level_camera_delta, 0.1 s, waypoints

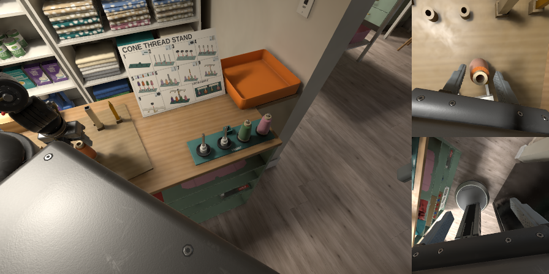R 346 256 91, 0 100 0, 87 0 -49, 110. L -452 572 379, -4 98 20, 98 0 20, 54. Base. Head 29 54. Camera 1525, 0 81 58, 100 0 0

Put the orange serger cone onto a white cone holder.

R500500500 L500502499500500500500 B500500500 E497500
